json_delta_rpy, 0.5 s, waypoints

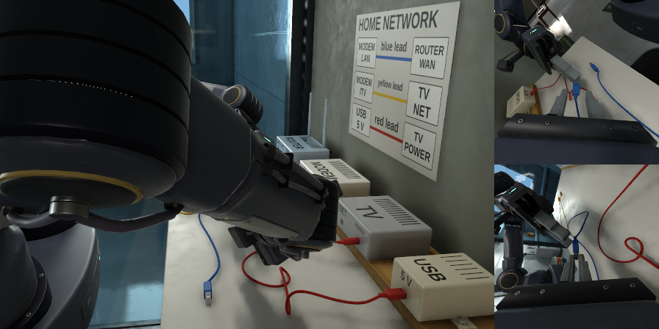R 409 -57 92, -12 89 -45, 43 -36 -83, 7. L 429 -4 105, -13 -78 -61, -63 54 -56, 35. Base. Camera 275 -657 372, 22 93 -28, 97 -23 0

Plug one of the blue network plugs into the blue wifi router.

{"right": {"position": {"x": -0.3, "y": -0.6, "z": -0.5}, "rotation": {"roll": 0.0, "pitch": 0.1, "yaw": 0.0}, "grip": 0.00}, "left": {"position": {"x": -3.1, "y": -17.6, "z": -13.6}, "rotation": {"roll": 0.1, "pitch": -0.1, "yaw": 0.0}}, "base": {"forward": 0.0, "left": -0.1, "turn_left": 0.0}}
